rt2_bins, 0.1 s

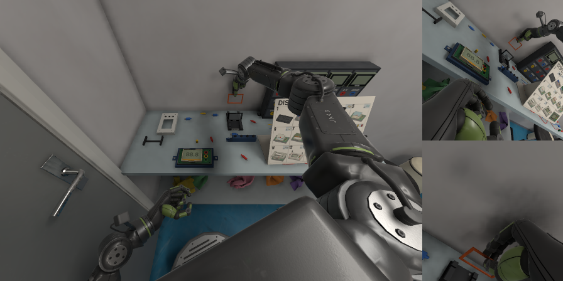R 691 -463 153, 5 -2 -100, 90 -43 5, 0, tips 15 39 124, 23 52 125, 7 52 125, -10 41 59, -22 40 54. L 258 -46 116, -27 -94 -19, -94 22 25, 10, tips 17 -29 106, 18 -65 108, 6 -43 74, -10 -40 66, -21 -39 60. Base. Head -25 49. Camera 92 -35 595, 59 -27 -76, -42 -91 0

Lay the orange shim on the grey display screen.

0 123 140 128 130 135 131 255 128 128 128 128 128 128 128 128 128 128 128 128 128 128 128 128 128 128 128 128 128 228 128 128 128 128 128 128 128 128 128 128 128 128 128 128 128 128 128 128 128 128
